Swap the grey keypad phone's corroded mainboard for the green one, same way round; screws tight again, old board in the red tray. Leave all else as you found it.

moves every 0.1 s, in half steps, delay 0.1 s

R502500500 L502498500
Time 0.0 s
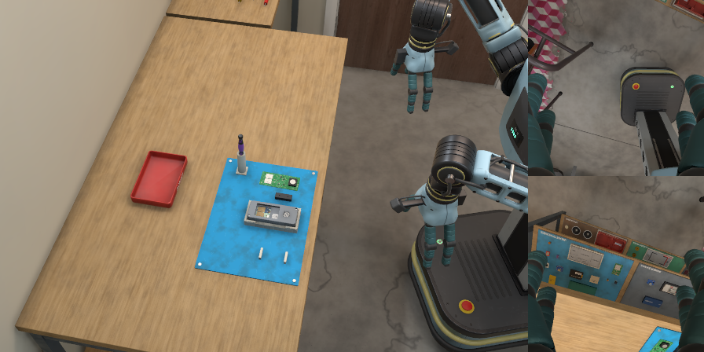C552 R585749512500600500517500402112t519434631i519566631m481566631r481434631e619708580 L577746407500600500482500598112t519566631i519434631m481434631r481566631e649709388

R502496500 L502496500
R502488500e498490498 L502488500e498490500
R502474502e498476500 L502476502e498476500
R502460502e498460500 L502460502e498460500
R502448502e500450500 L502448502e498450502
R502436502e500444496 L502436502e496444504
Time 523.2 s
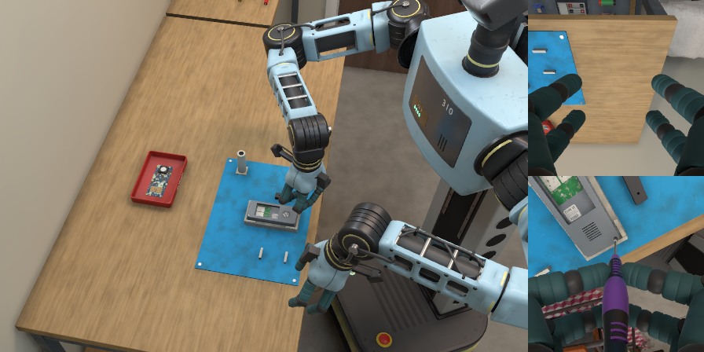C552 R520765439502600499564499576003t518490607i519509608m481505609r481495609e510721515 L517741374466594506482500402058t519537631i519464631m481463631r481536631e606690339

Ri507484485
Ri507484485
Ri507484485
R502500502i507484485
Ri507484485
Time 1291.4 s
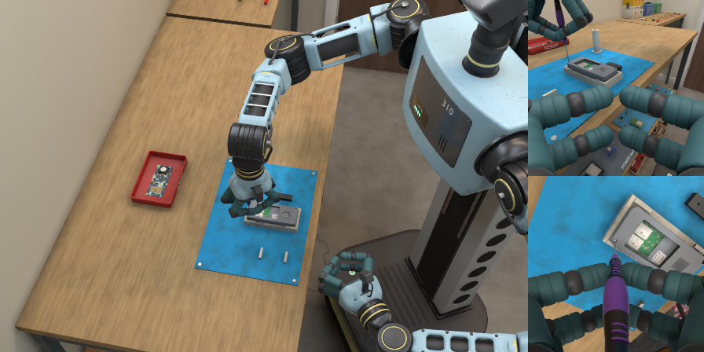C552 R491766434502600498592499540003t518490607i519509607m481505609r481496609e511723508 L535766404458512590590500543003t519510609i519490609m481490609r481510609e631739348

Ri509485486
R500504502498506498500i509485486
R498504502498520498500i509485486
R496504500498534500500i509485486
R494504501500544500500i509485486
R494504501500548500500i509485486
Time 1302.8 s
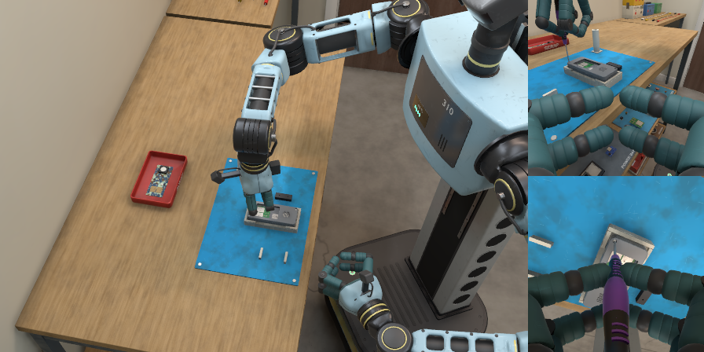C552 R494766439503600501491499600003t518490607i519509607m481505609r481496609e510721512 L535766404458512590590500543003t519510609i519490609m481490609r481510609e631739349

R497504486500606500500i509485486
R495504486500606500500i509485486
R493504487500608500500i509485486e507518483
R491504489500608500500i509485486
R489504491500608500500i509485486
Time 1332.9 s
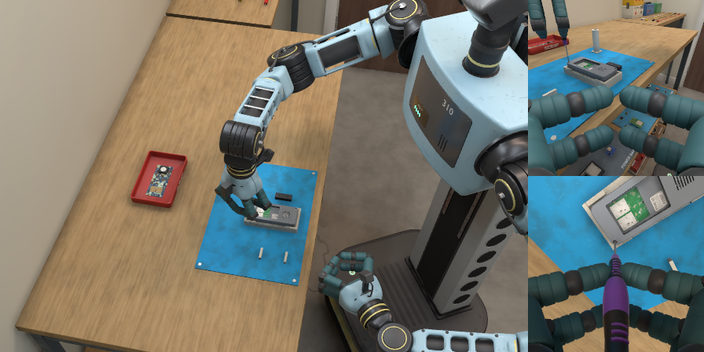C552 R486766435499600497573499431003t518490607i519509607m481505609r481496609e513729506 L535766404458512590590500543003t519510609i519490609m481490609r481510609e631739348

Ri509485486
R500502502i509485486
R500494502i509485486
R500486502i509485486e494484501
R500480500i509485486e492476501
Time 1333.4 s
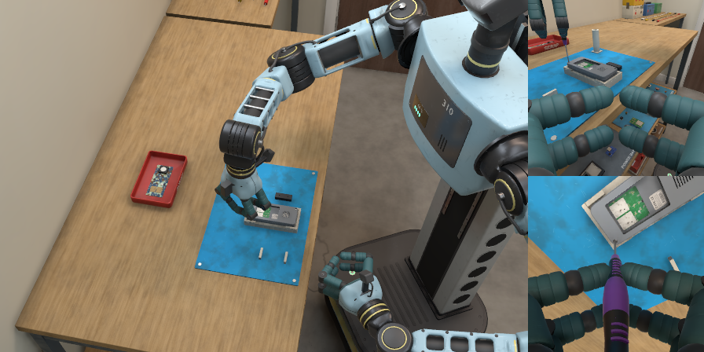C552 R485766435499600497572499431003t518490607i519509607m481505609r481496609e513728506 L534766404458512590590500543003t519510609i519490609m481490609r481510609e631739348

R500478500i509485486e492474501
Ri509485486
Ri509485486
Ri509485486
Ri509485486
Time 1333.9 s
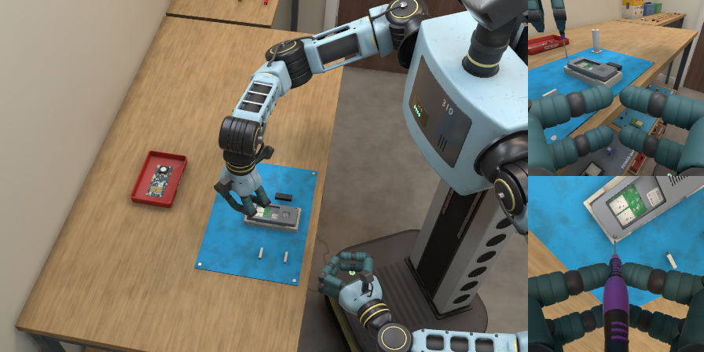C552 R485763434499600497572499431003t518490607i519509607m481505609r481496609e512725507 L534766404458512590590500543003t519510609i519490609m481490609r481510609e632739348

Ri509485486
Ri509485486
R502504504i509485486
R505512506i509485486
R503514506i509485486
R502512504i509485486
R502508504i509485486
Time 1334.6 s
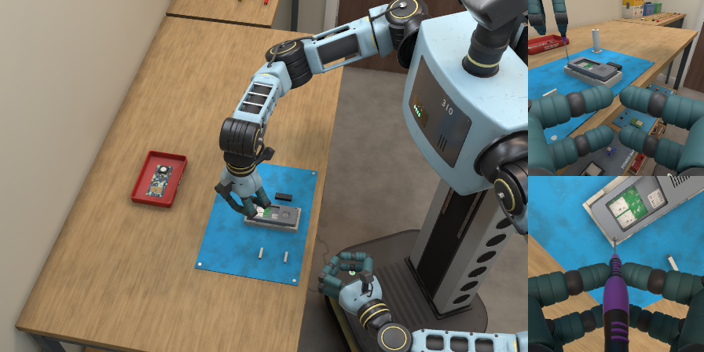C552 R485765435499600497572499431003t518490607i519509607m481505609r481496609e512726507 L534766404458512590590500543003t519510609i519490609m481490609r481510609e632739348

R502506502502500500500i509485486
R502508502i509485486
R500508502i509485486
Ri509485486
Ri509485486
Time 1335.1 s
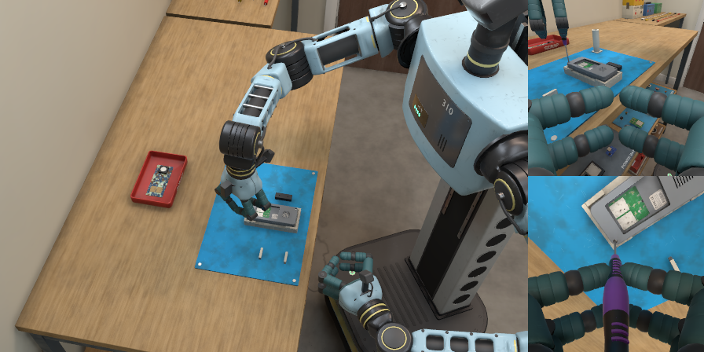C552 R486766435499600498572499431003t518490607i519509607m481505609r481496609e512726507 L535766404458512590590500543003t519510609i519490609m481490609r481510609e632739348

Ri509485486
Ri509485486
Ri509485486
Ri509485486
R502502504i509485486
R502498504i509485486
R502496504i509485486
Ri509485486
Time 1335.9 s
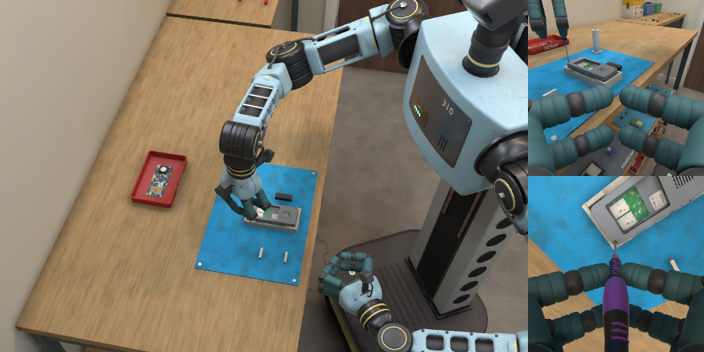C552 R486766435499600498572499431003t518490607i519509607m481505609r481496609e512726507 L534766404458512590590500543003t519510609i519490609m481490609r481510609e631739349

R500498502i509485486
R500504502i509485486
R502506502i509485486
R502506502i509485486
Ri509485486
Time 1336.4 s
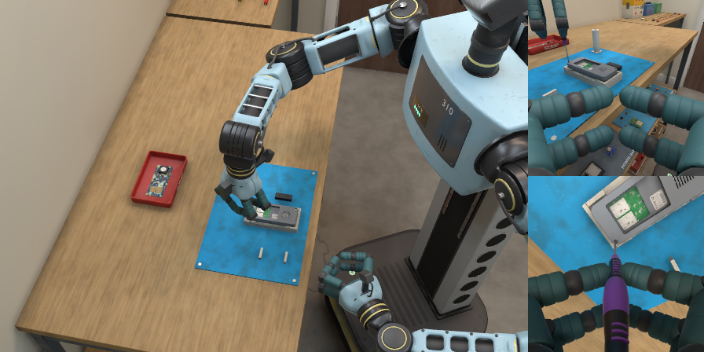C552 R486766435499600498572499431003t518490607i519509607m481505609r481496609e512726507 L535766404458512590590500543003t519510609i519490609m481490609r481510609e631739349

Ri509485486
Ri509485486
Ri509485486
Ri509485486
R502500502i509485486
R502496502i509485486
Ri509485486
Ri509485486
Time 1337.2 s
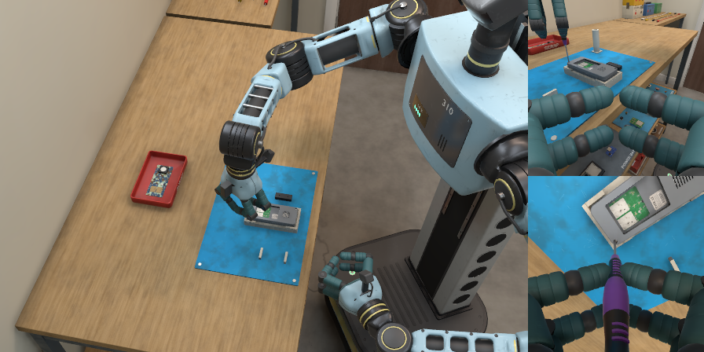C552 R486766435499600498572499431003t518490607i519509607m481505609r481496609e512726507 L534766404458512590590500543003t519510609i519490609m481490609r481510609e631739349

R500502504i509485486
R502506504i509485486
Ri509485486
Ri509485486
Ri509485486
R500504502i509485486
Ri509485486
Ri509485486
